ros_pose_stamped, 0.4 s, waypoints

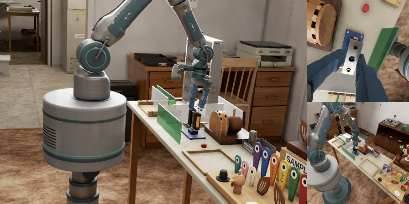R 470 -161 140, -10 4 -99, -93 35 11, 29. Base. Camera -861 -1468 658, 62 74 -26, 78 -63 7
pose: {position: {x: 0.4695, y: -0.1612, z: 0.1400}, orientation: {x: 0.568, y: -0.821, z: -0.043, w: 0.031}}
gripper: {position: 0.0288}
base: {forward: 0.0000, left: 0.0000, turn_left: 0.000}

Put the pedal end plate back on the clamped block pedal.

pose: {position: {x: 0.4687, y: -0.1609, z: 0.1317}, orientation: {x: 0.568, y: -0.821, z: -0.044, w: 0.032}}
gripper: {position: 0.0240}
